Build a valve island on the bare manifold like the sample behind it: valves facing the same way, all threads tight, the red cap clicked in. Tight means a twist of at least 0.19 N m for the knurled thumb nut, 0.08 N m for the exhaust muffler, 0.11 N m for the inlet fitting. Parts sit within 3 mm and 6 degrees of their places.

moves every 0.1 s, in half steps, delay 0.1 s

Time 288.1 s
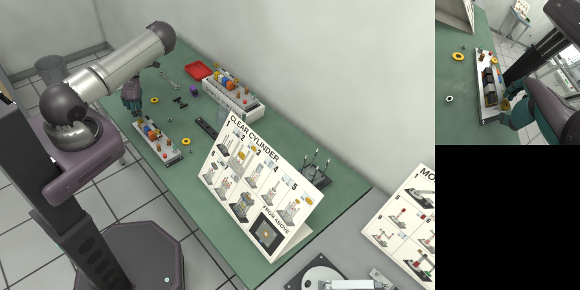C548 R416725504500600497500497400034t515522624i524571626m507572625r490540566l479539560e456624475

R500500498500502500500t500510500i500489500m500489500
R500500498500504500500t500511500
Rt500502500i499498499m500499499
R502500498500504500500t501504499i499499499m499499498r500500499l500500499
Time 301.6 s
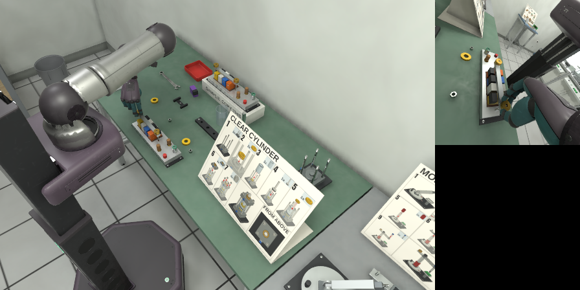C548 R417726504502600497500497400016t515530624i524560625m506562625r489543556l478542551e457627475

R500498502502598502500
R500498502502560502500
hold
hold
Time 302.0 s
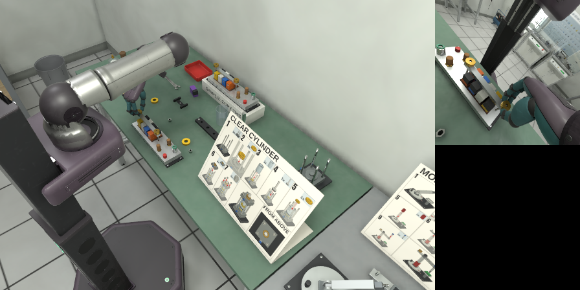C548 R417726504500600497443497418016t514531624i524561625m506563625r489543556l478542551e467629465

Rt502510497i499496499m500495498l500500499
hold
hold
Rt501505499i500497499m500497499
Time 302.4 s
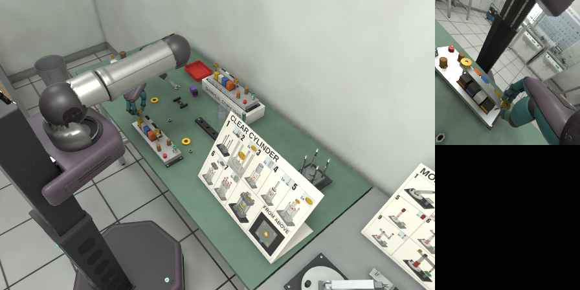C548 R417725504499600497441497420016t515531623i524562626m506564625r489543556l478542551e468629465

R500500500500494500500t499500500i500499500m500499500l500500501
R500500500500478500500t500498500i500502500m500502500
R498500500500454500500t500496500i500504500m500504500
R498500498500418500500t500492500i500510499m500507499r500499502l501499502
R496500498500384500500t500494500i499509499r500498505
